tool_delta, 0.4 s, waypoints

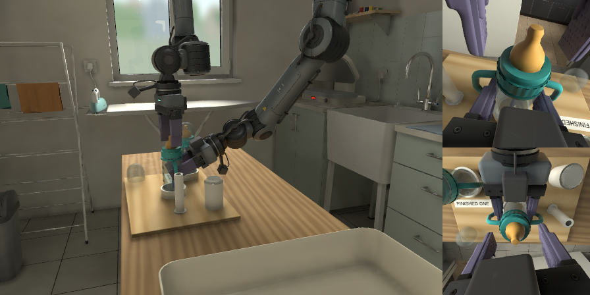R -140 203 852, 0 100 0, 49 0 -87, 71. L -140 293 855, -86 42 -29, -32 0 95, 57. Base. Camera 375, 0 26 97, 100 1 0

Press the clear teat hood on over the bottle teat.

R485453451501501454500 L500500500500500500489
